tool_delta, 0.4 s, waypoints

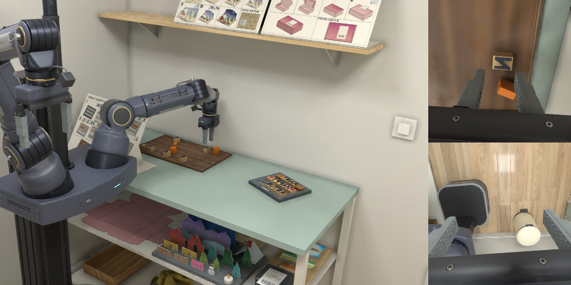R -363 391 1019, 0 100 0, -51 0 -86, 110. L 9 821 2161, 0 100 -1, 59 1 80, 38. Base. Camera 892, 2 36 93, 100 -5 0

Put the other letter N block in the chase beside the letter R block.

R500500500 L509503508499500499500 B500500500
